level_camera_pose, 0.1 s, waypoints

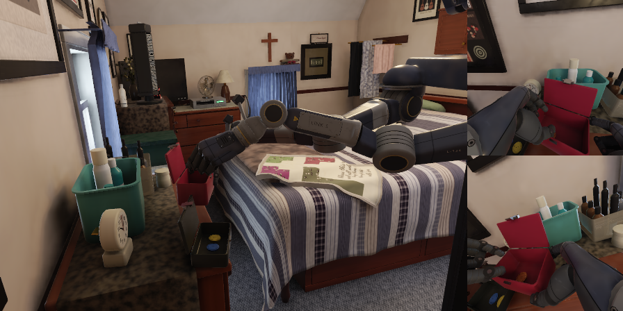R -118 338 853, -6 53 -84, -100 0 7, 80, tips 15 1 125, 24 101 126, 6 90 126, -10 43 56, -22 42 51. L -103 273 778, -48 80 37, 77 17 62, 17, tips 15 -24 125, 16 -69 126, 6 -43 74, -10 -40 66, -22 -39 59. Camera 1365, -2 29 96, 100 5 0
R471584463494553416400500507080t500500500i500500500m500500500r500500500l500500500 L474568445452580537577517562017t500500500i500500500m500500500r500500500l500500500

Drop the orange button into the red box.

R471584463494553415400500507064t504535498i500492502m500481497l501499500 L476564439453580536577517562017m500500501
